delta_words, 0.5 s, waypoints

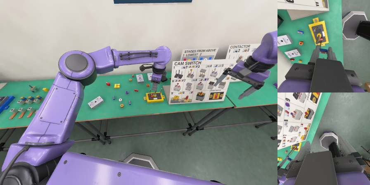R 425 328 289, 0 100 0, 65 0 -76, 94. L 103 433 405, -1 100 0, -31 0 -95, 29. Base. Camera 586, 0 77 64, 100 0 0

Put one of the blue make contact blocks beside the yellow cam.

R right 0 L right 48 down 65 away 25 ccw 23 close 29 B500500500
